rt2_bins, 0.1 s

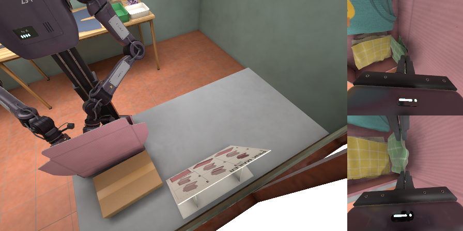R 447 -140 141, 57 17 -80, 82 -1 58, 3. L 446 -42 145, 53 -37 -76, 82 -2 57, 3. Base. Camera 929 186 885, -51 23 -83, 47 88 -4

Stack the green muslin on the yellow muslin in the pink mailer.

0 122 128 123 128 132 127 255 122 128 122 129 133 129 253 128 128 128
